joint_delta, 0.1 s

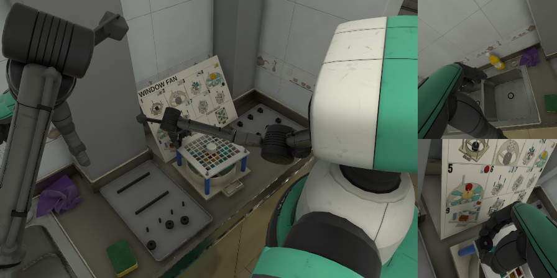R joints 35 17 -23 69 -10 -90 83, 569 -322 909, 2 1 -100, 33 -94 -1, 18, tips 10 29 123, 24 61 125, 7 65 125, -9 41 58, -21 41 52. L joints 95 44 -46 110 73 -115 53, 425 173 1387, 0 0 -100, -100 0 0, 96, tips 15 12 123, 21 -106 124, 4 -106 125, -13 -107 122, -28 -104 102. Torso joints 393. Base. Camera 59 356 1719, 35 -64 -69, -87 -49 1

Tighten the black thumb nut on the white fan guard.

R527471508448474464560485t511528489i498488495m498483492r499501499l500501499 L500501501501501499501500 B500500500
